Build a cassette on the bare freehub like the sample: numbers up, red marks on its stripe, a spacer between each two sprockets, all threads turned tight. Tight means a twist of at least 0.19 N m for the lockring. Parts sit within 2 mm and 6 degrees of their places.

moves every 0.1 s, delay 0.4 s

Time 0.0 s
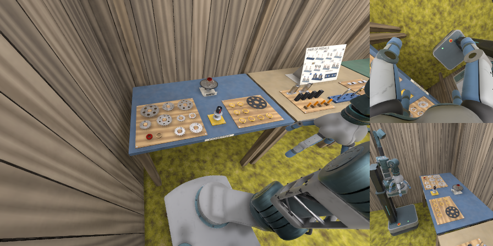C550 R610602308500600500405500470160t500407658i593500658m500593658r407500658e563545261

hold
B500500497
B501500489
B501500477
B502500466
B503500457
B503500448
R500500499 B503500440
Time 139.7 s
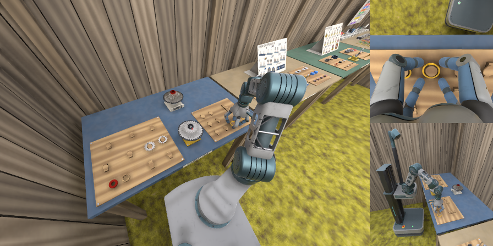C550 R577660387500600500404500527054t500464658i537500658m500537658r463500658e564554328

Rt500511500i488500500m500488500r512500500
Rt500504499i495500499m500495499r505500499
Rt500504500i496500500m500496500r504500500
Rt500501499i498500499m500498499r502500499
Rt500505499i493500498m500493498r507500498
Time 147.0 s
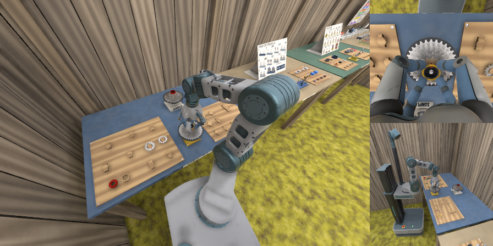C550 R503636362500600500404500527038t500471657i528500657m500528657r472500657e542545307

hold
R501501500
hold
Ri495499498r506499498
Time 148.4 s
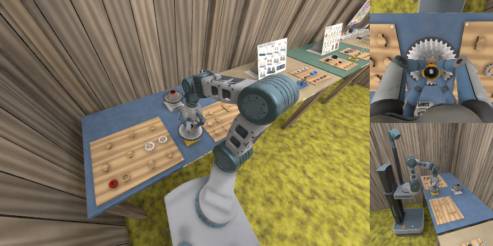C550 R503636362500600500404500527038t500471657i529500657m500528657r472500657e542545307

Ri495499498r506499498
R501500500i495499498r506499498
R500500501i495499498r506499498
Ri495499498r506499498
Ri495499498r506499498
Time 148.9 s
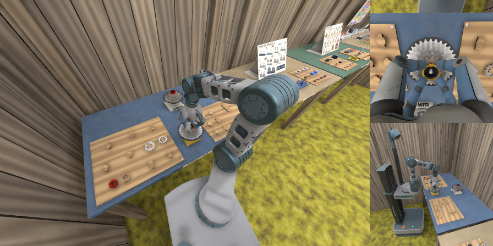C550 R503636362500600500404500527038t500471657i528500657m500528657r472500657e542545307

Ri495499498r506499498
Ri495499498r506499498
Ri495499498r506499498
Ri495498499r506499498
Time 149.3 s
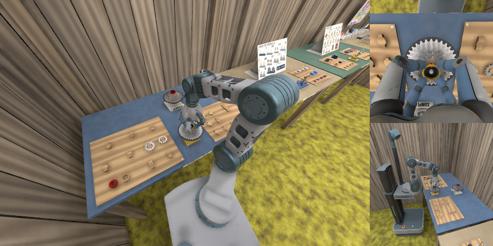C550 R503636362500600500404500527038t500471657i529500657m500528657r472500657e542545307

Ri495498499r506498498
Ri495498499r506498498
Ri495498498r506498498
Ri494498498r506498498
Rt500502499i497499499m500498499r503499499
Rt500499500i500500501m500501500r501500500
Rt500498500i502500500m500502500r498500500
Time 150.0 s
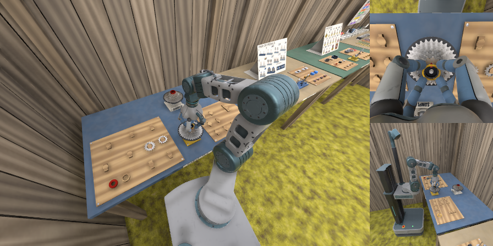C550 R503636362500600500404500527038t500471657i529500657m500528657r472500657e542545307

Rt500496500i505500500m500504500r496500500
Rt500493500i508500500m500506500r492500500
Ri509500500m500506500
Ri508500500r494500500
Ri504500500r497500500
Ri499500500r499500500
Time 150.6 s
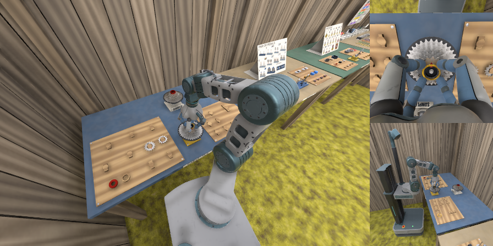C550 R503636362500600500404500527042t500469657i530500657m500531657r470500657e542545307

hold
hold
R500494500t500490500i509500500m500510500r491500500
R498487499500499500500
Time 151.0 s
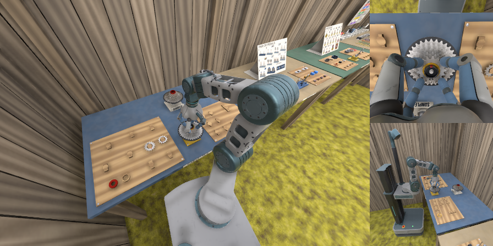C550 R503636362500600500404500527054t500463657i538500657m500536657r463500657e542545307

R489484496500498500500
R478486494500497500500
R466492490500497500500
R457497487500496500500
R453502485500495500500
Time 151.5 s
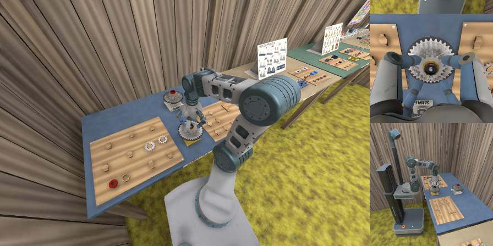C550 R502633362500600500403500526070t500455657i545500657m500544657r456500657e542545306

R452507485499495500500
R452510486499495500500
R453512486500495500500
R454515486500496501500
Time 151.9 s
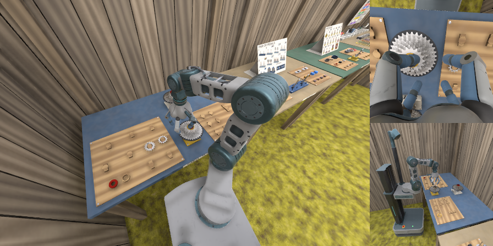C550 R487630357500600501402500521074t500453657i547500657m500546657r454500657e538545308

R455518486500496501500
R457522487500495501500e465505513
R460526488500495501500
R468531490500495501500
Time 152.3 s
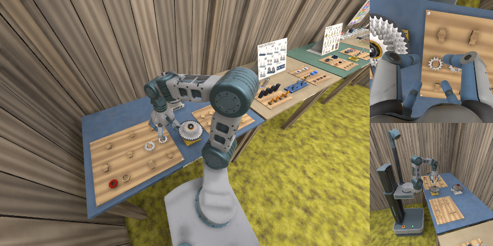C550 R466634351501600500401501514074t500453657i547500657m500546657r454500657e525546314

R475532493500496501500
R486527496
R496518499500499501500
R501509500
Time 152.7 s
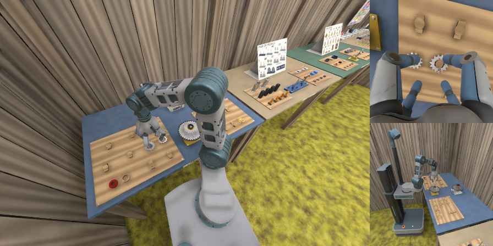C550 R450643346501600500400501508074t500453657i547500657m500546657r454500657e509548319

R501503500
hold
hold
R500505500
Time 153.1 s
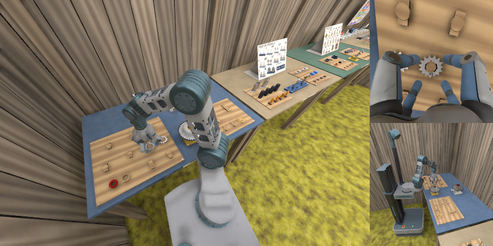C550 R443655344500600500400500504074t500453657i547500657m500546657r454500657e499551321

R500511500
R500513500
R501512500
R501507500
